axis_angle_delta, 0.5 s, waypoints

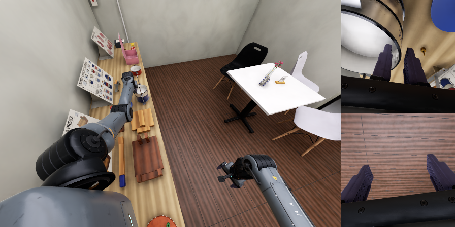R 515 -15 89, 0 0 -100, 0 100 0, 94. L 295 899 108, 8 33 -94, -97 23 0, 24. Base. Head 60 54. Camera 197 63 823, 29 51 -81, 87 -50 0

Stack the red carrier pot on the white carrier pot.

right position: 0.0 0.0 0.0
left position: -0.1 1.3 4.6; rotation: 0.96 -0.17 0.22 8.6; gripper: 3.0
base: 0.0 0.0 0.0
head: -0.1 0.0
